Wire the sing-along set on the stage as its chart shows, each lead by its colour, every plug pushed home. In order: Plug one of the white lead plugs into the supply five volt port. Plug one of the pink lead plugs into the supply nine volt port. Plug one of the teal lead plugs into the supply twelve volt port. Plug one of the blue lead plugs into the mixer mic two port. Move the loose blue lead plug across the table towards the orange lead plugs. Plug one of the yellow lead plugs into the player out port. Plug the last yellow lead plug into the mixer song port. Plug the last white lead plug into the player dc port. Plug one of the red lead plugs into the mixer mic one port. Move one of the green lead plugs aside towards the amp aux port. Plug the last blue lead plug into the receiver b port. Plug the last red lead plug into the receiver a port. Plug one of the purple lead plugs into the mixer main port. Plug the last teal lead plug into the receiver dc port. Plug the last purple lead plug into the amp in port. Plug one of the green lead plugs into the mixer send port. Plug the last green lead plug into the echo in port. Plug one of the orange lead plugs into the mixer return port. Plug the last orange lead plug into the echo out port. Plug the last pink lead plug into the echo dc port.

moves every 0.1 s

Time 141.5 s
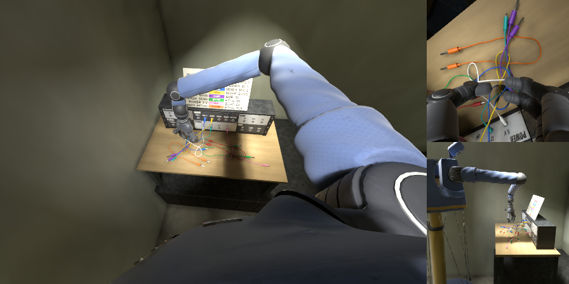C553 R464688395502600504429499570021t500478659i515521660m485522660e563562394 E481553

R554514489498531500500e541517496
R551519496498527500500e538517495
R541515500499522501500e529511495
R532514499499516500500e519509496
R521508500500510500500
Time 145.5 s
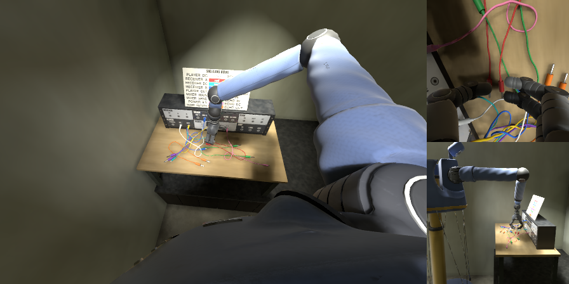C553 R503700404496600500462498407021t500478659i515521660m485522660e597553388 E481553

R523533509498493498500e497525500
R518533508499495498500e495529500
R511529505499497499500
R505523503
R502514502
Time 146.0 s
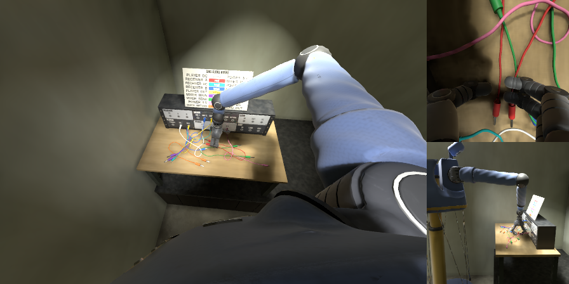C553 R509715407499600497468496405021t500478658i515521660m485522660e598564388 E481553

R501508500
hold
Rm500499500
hold
Rt500499502
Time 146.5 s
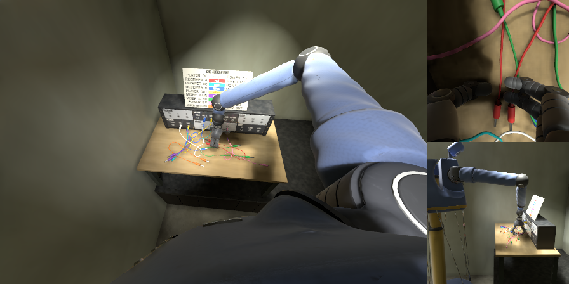C553 R509716408498600497468497405020t500478657i515521660m485521660e597565388 E481553

hold
Rt500503501i500495500m500495500
hold
Rt500503501i500495500m500495500
Rt500503501i500495500m500495500
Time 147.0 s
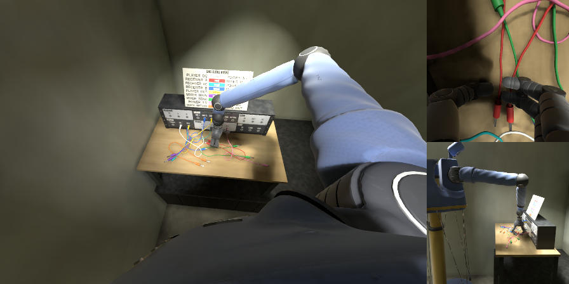C553 R509716408498600497468497405013t500481658i515517660m485517660e597565388 E481553

hold
Rt500503501i500495500m500495500
Rt500503501i500495500
Ri500495500m500496500
Rt500503500i500495500m500496500
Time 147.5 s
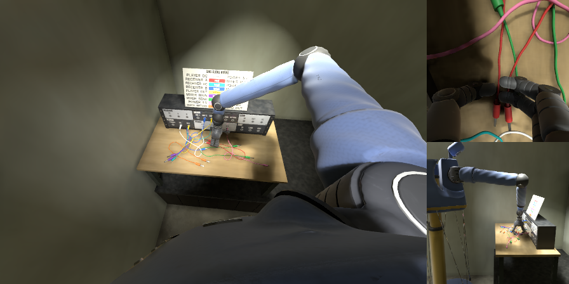C553 R509716408498600497468497405003t500485658i515511660m485512660e597565388 E481553

Rt500503500i500495500m500496500
Rt500503500i500495500m500496500
Rt500503501m500496501
Rt500504501i500495501m500496501
Ri500495500m500499500
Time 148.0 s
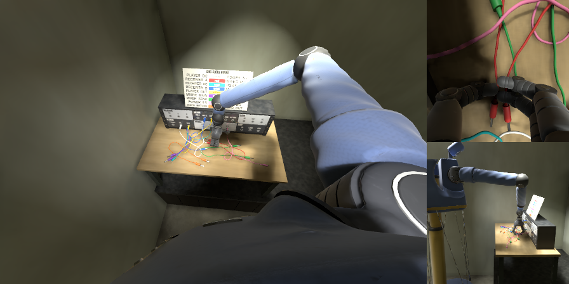C553 R509715407498600497468497405000t500489658i515507660m485509660e597565388 E481553

Rt500504500i500500499m500501500
Rt500502498i500497498m500497498
Rt500509494i500491495m500490495
Rt500515489i500485491m500484491
Rt500518486i500482489m500483490
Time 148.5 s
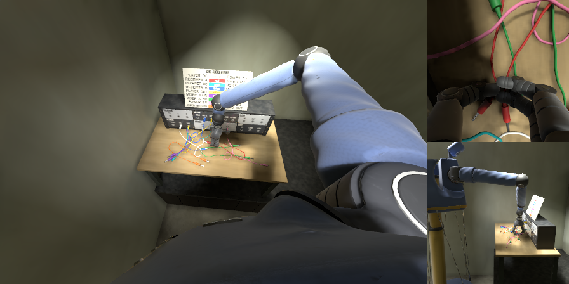C553 R509716407498600497468497405000t500491658i515506659m485507659e597565388 E481553

Rt500518487i500483490
hold
hold
R505501500501499500500
R510498499501498499500
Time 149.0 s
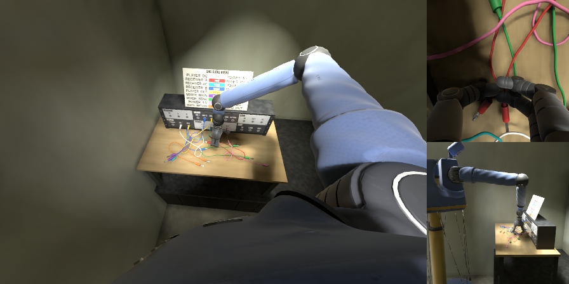C553 R510715407499600497469497405000t500491658i515506660m485506659e598565388 E481553

R517498497501494499500
R521499496502489500500
R521500495502487500500t500519486i500483489e513500496
R518500495501489500500e513507495
R514501497501492500500m500484490e509508496
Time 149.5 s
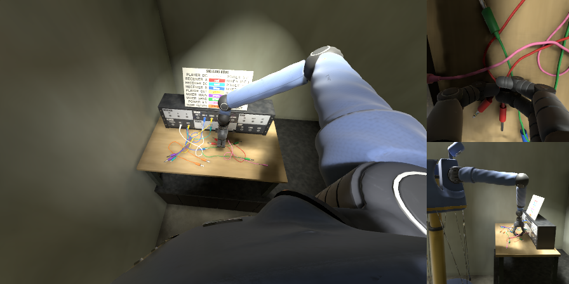C553 R519714405500600500487499401000t500491658i515506660m485506659e606564385 E481553

R509501498501494500500e502502499
R505501499
hold
hold
hold
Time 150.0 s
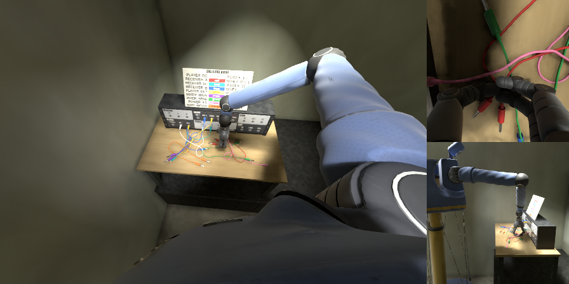C553 R521715405500600500491500400000t500491658i515506660m485506659e608565384 E481553

hold
R502502500
hold
hold
hold
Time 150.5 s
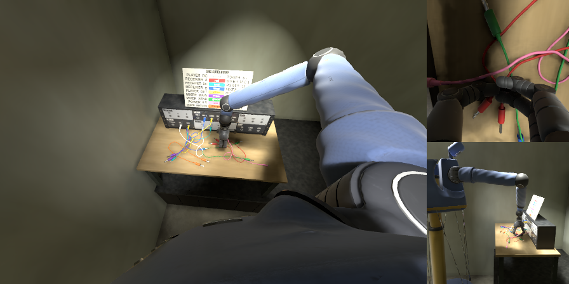C553 R521715405500600500490500400000t500491658i515506660m485506659e608565384 E481553

hold
Rt500513490i500489492m500490493
Rt500499497i500503498m500503498
Rt500488500i500514500m500513500
Rt500486501i500516501m500516502
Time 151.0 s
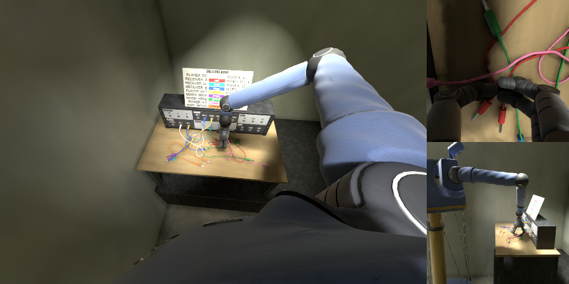C553 R521715405500600500490500400000t500488656i515509658m485509658e608565384 E481553

Rt500488503m500514503
Rt500495501i500508501m500509502
Ri500505501m500506501
hold
hold
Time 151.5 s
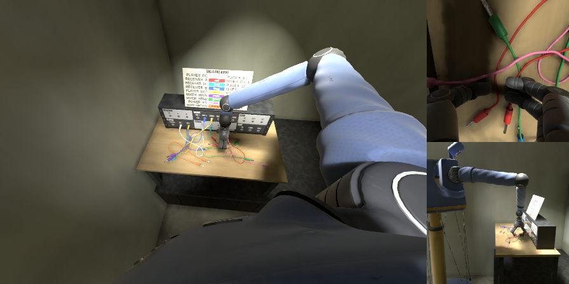C553 R521715405500600500490500400024t500477658i515524660m485524660e608565384 E481553

Rm500501500
Ri500499500
R501500499m500499501
R501496499
R500491500i500499500m500499501
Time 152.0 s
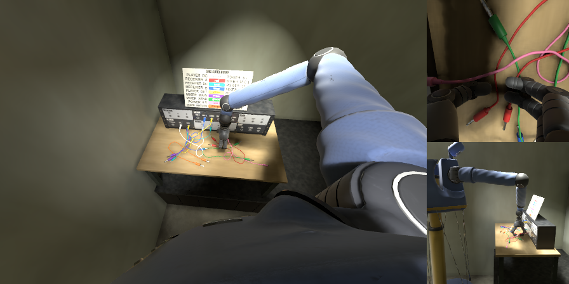C553 R521714405500600500490500400024t500477658i515523660m485523661e609565384 E481553

R496483500500499500500i500498500m500498500
R491477498500498501500
R484478497500497502500
R479484496500496502500
R478489496500495502500e482494507
